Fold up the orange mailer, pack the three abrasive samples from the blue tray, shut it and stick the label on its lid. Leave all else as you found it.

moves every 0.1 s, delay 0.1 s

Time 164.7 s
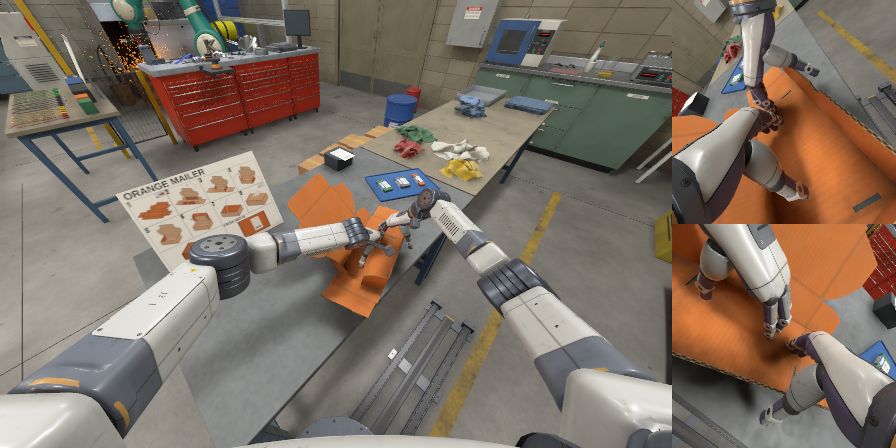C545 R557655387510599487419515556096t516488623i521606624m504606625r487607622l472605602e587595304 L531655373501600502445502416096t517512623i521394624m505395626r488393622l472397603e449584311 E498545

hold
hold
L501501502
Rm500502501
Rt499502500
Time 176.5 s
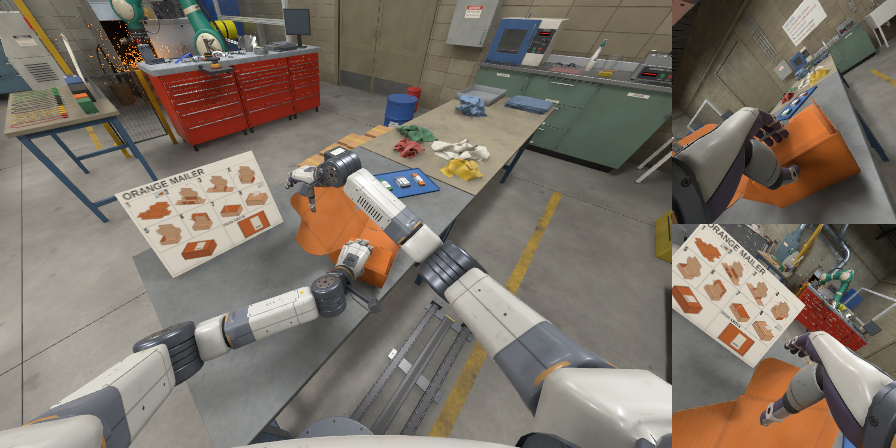C545 R474607391479596520431471566096t515488623i521606624m504606625r487607622l473602603e558591311 L524639353526583550462556427046t515484624i521422626m505423626r488422622l472420609e423616282 E498545

R515510494501500500500
R521495490
R524484488499500499500l499502499
R527480487498500499500
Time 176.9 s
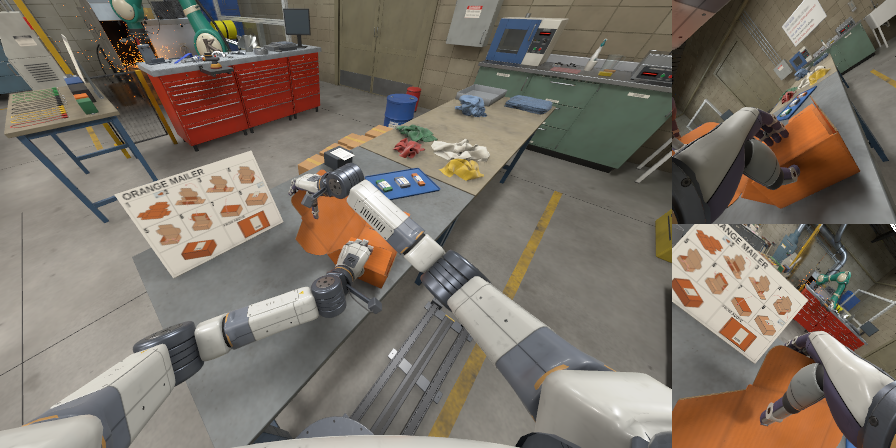C545 R477611389478595522431469565096t515488623i521606624m504606625r487607622l473604603e561596309 L524639353526583550462556427046t515484624i521422626m504423625r488422622l472420609e423616282 E498545

R528480487497500498500l499501500e527494500 Lm500502500
R528480486497500498500
R528480486497500497500l499500500
R528482486496500497500
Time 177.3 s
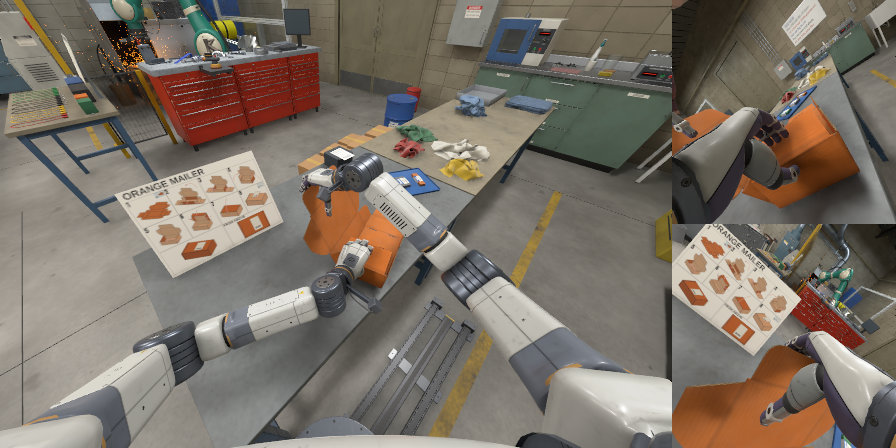C545 R486604384480596520430472566096t515488623i521606624m504606625r487607622l472605602e572594308 L524639353526583550462556427046t515484624i521422626m504423625r488422622l472420609e423616282 E498545

R529484485496500496500 Lm500501500
R530485485496500496500
R530486485496500496500
R530488485496500496500
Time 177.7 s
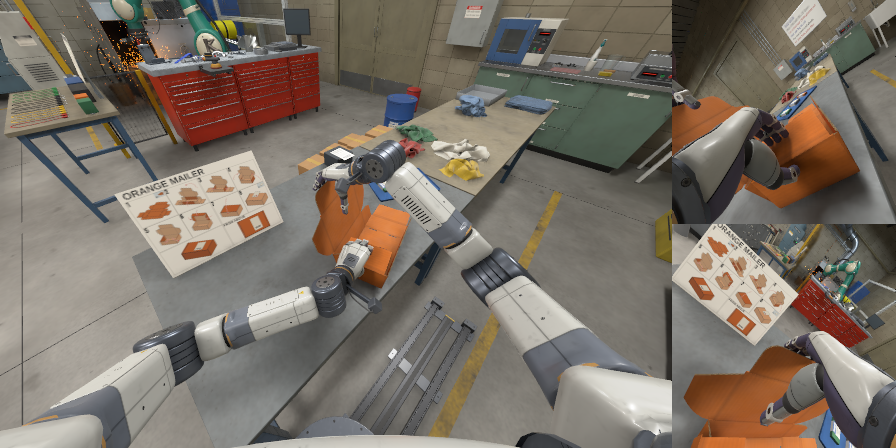C545 R499597377485598515429478567096t515488623i521606624m504606625r487607622l472604603e581592307 L524639353526583550462556427046t515484624i521422626m504422625r488422622l472420609e423616282 E498545

R530490485496500496500
R531491484496500496500
R532493484495500496500
R532494484495500496500
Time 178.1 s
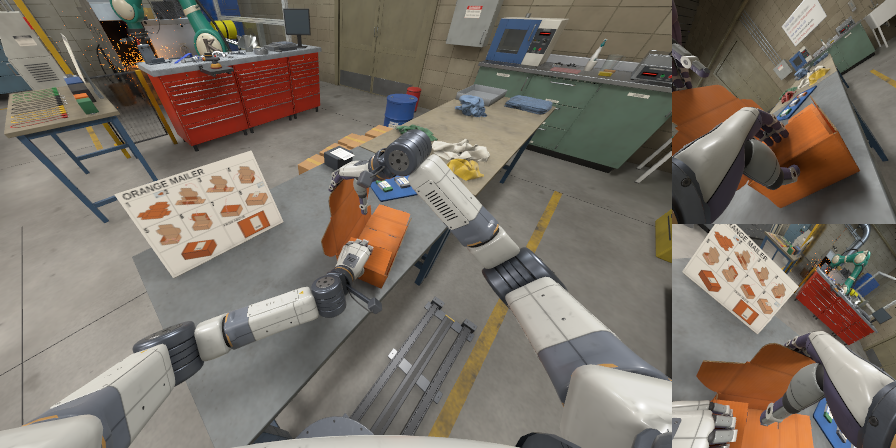C545 R510593372489599511429485568096t515488623i521606624m504606625r487607622l472604603e590589305 L524640352526583550462556427046t515484624i521422626m504422625r488422622l472420609e423616282 E498545

R528496486496500496500
R516498492 Lm501501500
hold
R500500500
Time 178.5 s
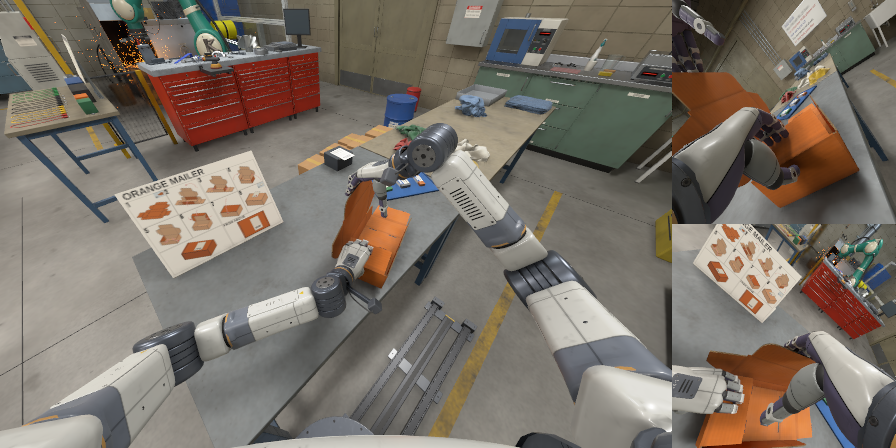C545 R522591366494600506428492569096t515488623i521606624m504606625r487607622l472603603e597587303 L524640352526583550461556427047t515484624i521422626m504422625r488422622l472420609e423616282 E498545

hold
Lm500502500
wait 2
Rr500499500
hold
Lm499502500
hold
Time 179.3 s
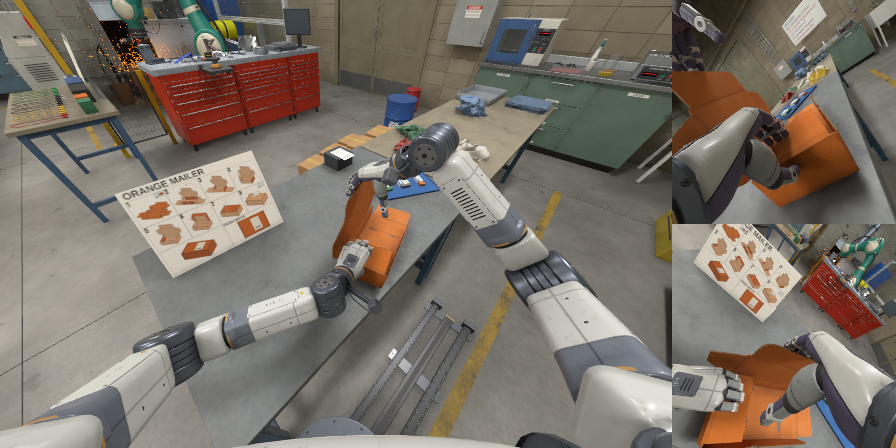C545 R522591365495600505428492569096t515488623i521606624m504606625r487607621l472603603e597587302 L524640352526583550462556427047t515484624i521422626m504422625r488422622l472420609e423616282 E498545

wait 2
L501503504494500503500
L502506506489500505500
L502509507486501504500
L501512505486503501500m500501500
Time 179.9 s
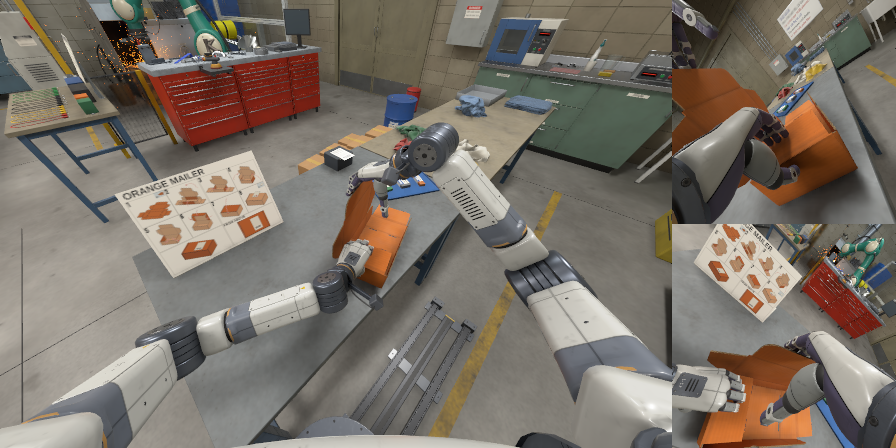C545 R522590365495600505428492569096t515488623i521606624m504606625r487607621l472603603e597587303 L524640353524585546460552424046t515484624i521422626m504423625r488422622l472420609e424614285 E498545

L501513504486504499500
L501513502486504497500m501500501
L502512502486503495500t500500501m501499501
L503511501486503495500
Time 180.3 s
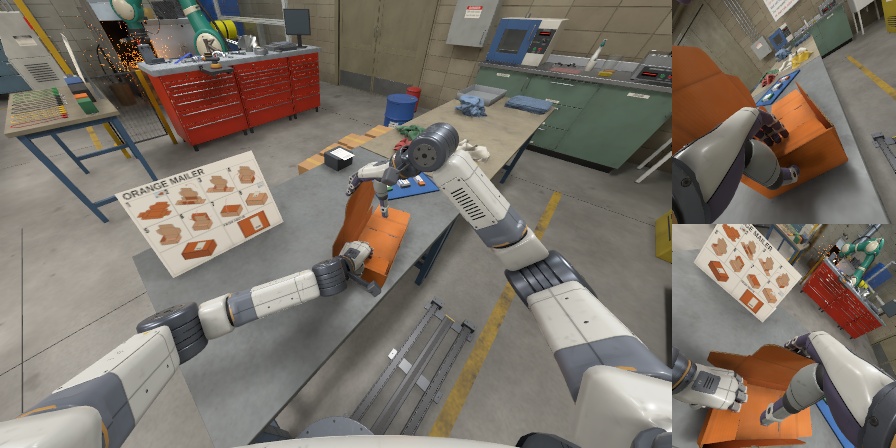C545 R522590365495600505428492569096t515488623i521606624m504606625r487607621l472603603e597587303 L525645354525593526456535417046t515484624i521422626m504423625r488422622l472420609e424609290 E498545

L504510501486503495500
L503509501488503495500e499488511
L502506501492502496500e499491507
hold
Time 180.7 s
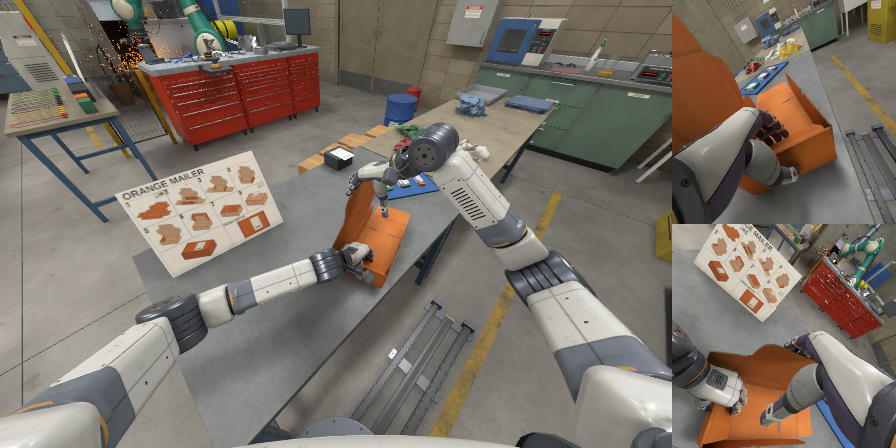C545 R522590365495600505428492569096t515488623i521606624m504606625r487607621l472603603e597587303 L526649353531595510455524414047t515484625i521422626m504422626r488422622l472420609e424606293 E498545

Lt500500499m500501499r499500499
hold
hold
hold
Lm499501500
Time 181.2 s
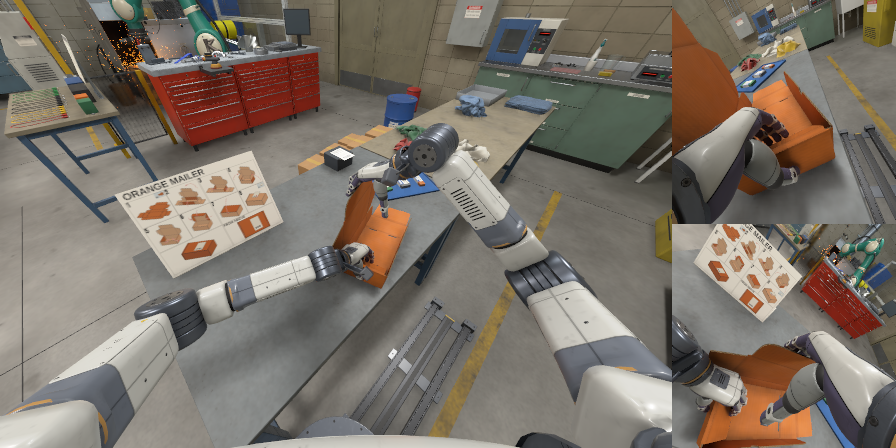C545 R522591365494600505428492569096t515488623i521606624m504606625r487607621l472603603e597587302 L526650353534594505455521413048t515485624i521422626m504422625r487421621l472420609e424605294 E498545

L500503499498500502500t500495500i500505500m499500500l500506500
L500506496496500504500
L499510495494500506500i500505500r501500501
L499511494493500507500t500495499i500504499m500501500l500502500
L499512494493499508500t500495499r501501500
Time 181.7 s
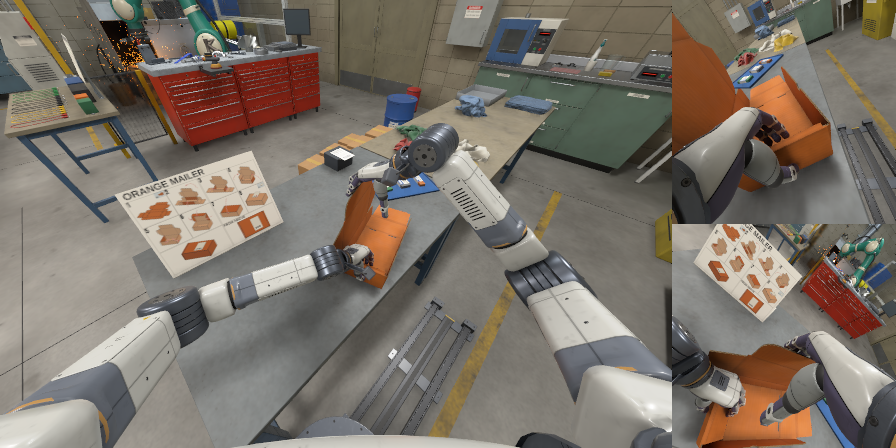C545 R522591365495600505428492569096t515488623i521606624m504606625r487607621l472603603e597587302 L526652352529596501454515413042t515481624i521425626m504422625r487421621l472425609e425604295 E498545

L500511493493499508500t500495499i500504499m501503500r500501500l500502500
L500509494494500506500t500495500i500504500r500501500l500502500
Lt500495500i500505500m500503500r500501500l500502500
L500501499499500501500t500494500i500505500m500503500l500502500
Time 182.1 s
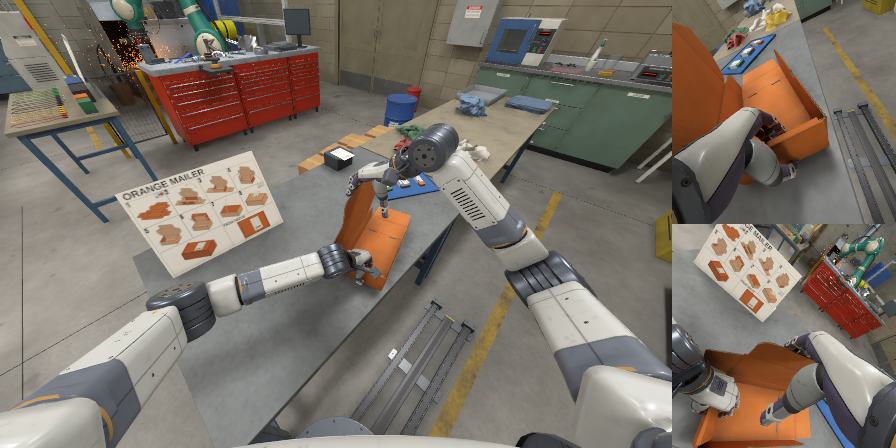C545 R522591365495600505428492569096t515488623i521606624m504606625r487607621l472603603e597587302 L525656350520598493454503411034t515476623i521428625m504424625r488422622l472427609e428603297 E498545

Lt501493499i500506499m500504500r500502500l500503500
Lt501491499i499507499m500504500l500504500
Lt501490498i499508499m500504500
Lt500490497i499508498m500504499r500502500l500503500
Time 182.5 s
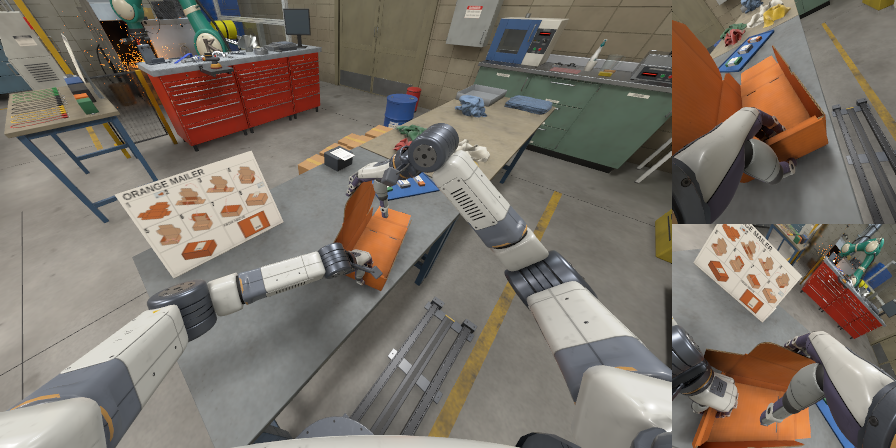C545 R522591365495600505428492569096t515488623i521606624m504606625r487607621l472603603e597587302 L525657349519598492454501411026t516472623i521432625m504428625r488424622l472430609e429602297 E498545

Lt500489497i500510498m500504499l500503500
Lt501488496m500504499r500502500
Lt501487496i500511497r500502500
Lt501485495m500504499r500503500l500502500
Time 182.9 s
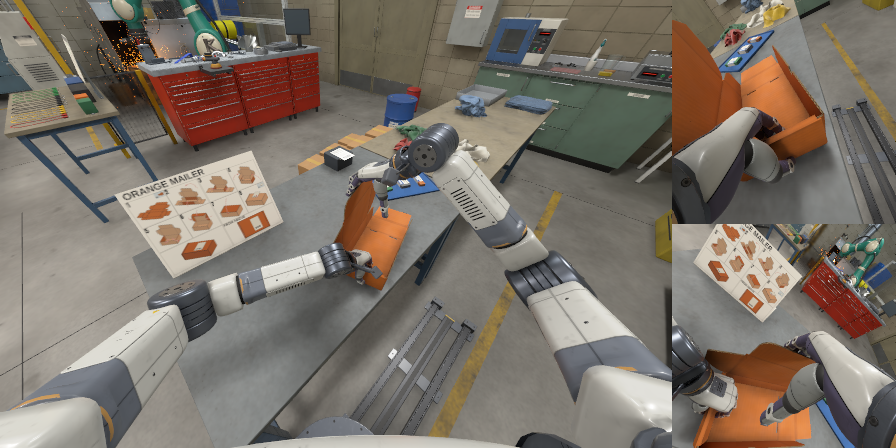C545 R522591365494600505428492569096t515488623i521606624m504606625r487607621l472603603e597587302 L525657349519598492454502411022t515470623i521434625m504432624r488426622l472434609e429602297 E498545

Lt501484495i499511497
Lt502483495i499511497r500503499
Lt502483495i500512497m500504500
Lt502482494i500513496m500504499r500503500l501502500
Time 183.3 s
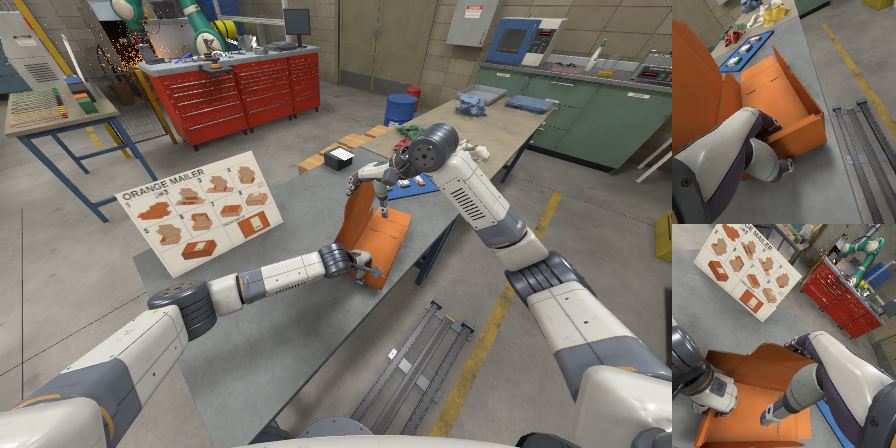C545 R522591365494600505428492569096t515488623i521606624m504606625r487607621l472603603e597587302 L525657349519598492454502411019t515468623i521435625m504433624r488428621l472435609e429602297 E498545

Lt502482494i500514496m500505499r500502500
Lt502481493i499515496m500505499
Lt502480493m500505499r500503500l500502500
Lt502481492i499515495m500505498
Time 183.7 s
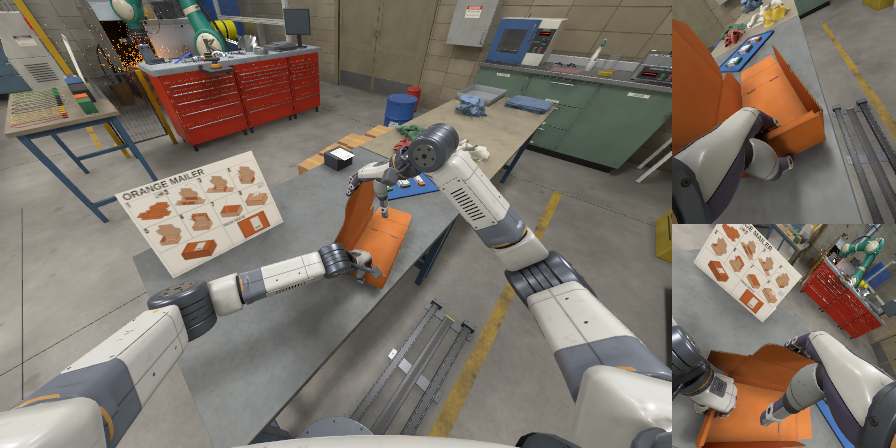C545 R522591365494600505428492569096t515488623i521606624m504606625r487607621l472603603e597587302 L525657349519598492454502411012t516464622i521438625m504436624r488431621l473436609e429602297 E498545

Lt502481493i499515495m500505499r500503500
Lm500504499r500504499l500501500
Lt502482492i500514495m500504499r500504499l500502500
Lt502482493i500515495m500505499r500502500
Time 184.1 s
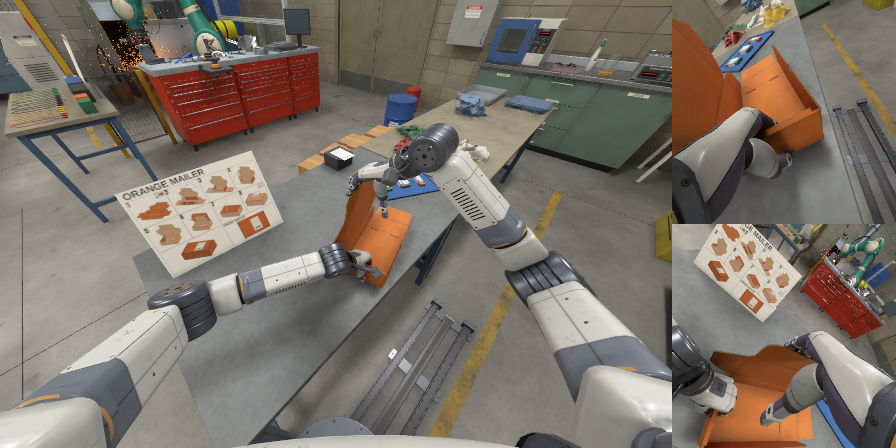C545 R522591365494600505428492569096t515488623i521606624m504606625r487607621l472603603e597587302 L525657349519598492454502411004t515460622i520441625m504440624r488434621l473438609e429602297 E498545

hold
L500499499l500502500
Lt502480492i498516494m501506498r500501500
L500499499
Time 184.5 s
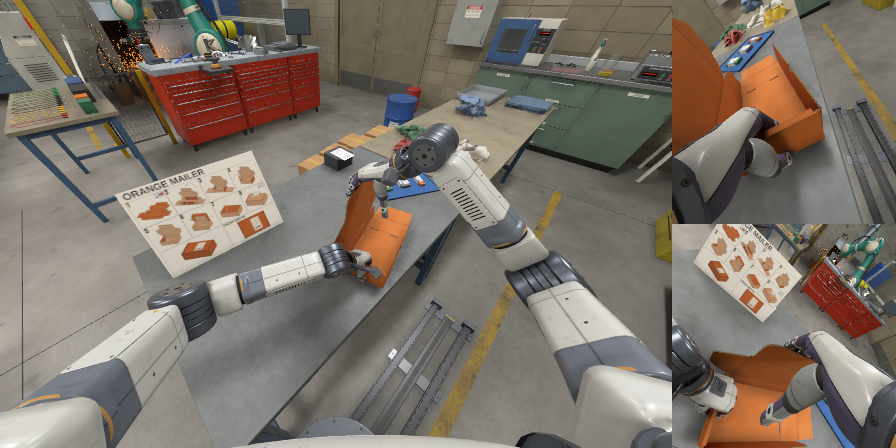C545 R522591365494600505428492569096t515488623i521606624m504606625r487607621l472603603e597587302 L525656349519598492454502411004t516460622i522442625m504440624r488436621l473440609e428602297 E498545

hold
hold
Lt502479491r500501500l501502499
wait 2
Lt503476489i500518493m500507497r500502500l500501500
Lt503473486i500520491m500508496
Lt503471485i500521491m500509496r500503499
Lt504470484i501522490r500503499l501502500
